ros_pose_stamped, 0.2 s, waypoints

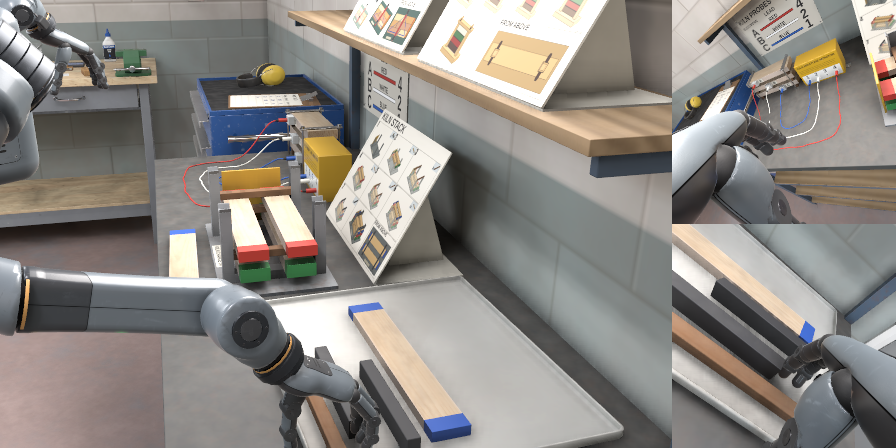R 231 -606 34, 1 -1 -100, 85 -52 1, 75, tips 17 1 123, 28 92 125, 6 93 124, -17 93 121. L 480 397 337, 0 0 -100, -100 0 0, 96, tips 17 13 122, 29 -106 123, 6 -107 125, -18 -107 121. Camera -331 -1139 625, 69 63 -36, 67 -74 0
right_pose: {position: {x: 0.2315, y: -0.6059, z: 0.0335}, orientation: {x: 0.872, y: 0.490, z: 0.001, w: 0.004}}
right_gripper: {position: 0.0751}
right_thumb: {thumb_x: 0.0166, thumb_y: 0.0008, thumb_z: 0.1233}
right_index: {index_x: 0.0277, index_y: 0.0921, index_z: 0.1249}
right_middle: {middle_x: 0.0056, middle_y: 0.0926, middle_z: 0.1245}
right_ring: {ring_x: -0.0167, ring_y: 0.0927, ring_z: 0.1207}
left_pose: {position: {x: 0.4803, y: 0.3967, z: 0.3373}, orientation: {x: -0.707, y: 0.707, z: 0.000, w: 0.000}}
left_gripper: {position: 0.0960}
left_thumb: {thumb_x: 0.0169, thumb_y: 0.0127, thumb_z: 0.1219}
left_index: {index_x: 0.0291, index_y: -0.1060, index_z: 0.1235}
left_middle: {middle_x: 0.0056, middle_y: -0.1069, middle_z: 0.1246}
left_ring: {ring_x: -0.0180, ring_y: -0.1070, ring_z: 0.1210}

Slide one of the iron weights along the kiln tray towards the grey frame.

right_pose: {position: {x: 0.2450, y: -0.5847, z: 0.0338}, orientation: {x: 0.871, y: 0.491, z: 0.002, w: 0.004}}
right_gripper: {position: 0.0750}
right_thumb: {thumb_x: 0.0167, thumb_y: 0.0013, thumb_z: 0.1232}
right_index: {index_x: 0.0277, index_y: 0.0928, index_z: 0.1249}
right_middle: {middle_x: 0.0056, middle_y: 0.0921, middle_z: 0.1244}
right_ring: {ring_x: -0.0164, ring_y: 0.0931, ring_z: 0.1212}
left_pose: {position: {x: 0.4806, y: 0.3970, z: 0.3369}, orientation: {x: -0.707, y: 0.707, z: 0.000, w: 0.000}}
